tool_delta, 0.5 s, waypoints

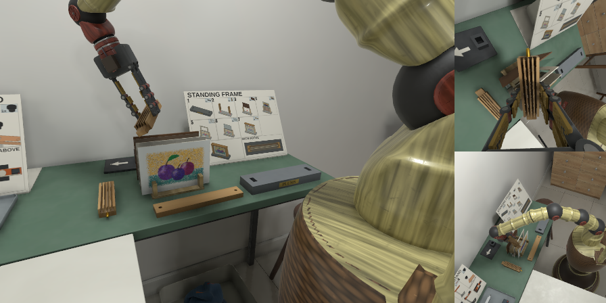R -231 146 709, 44 90 3, 90 -44 -6, 39. Base. Camera 1163, 1 35 94, 100 -3 0

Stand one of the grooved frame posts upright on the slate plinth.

R542684563471531551489 B500500500
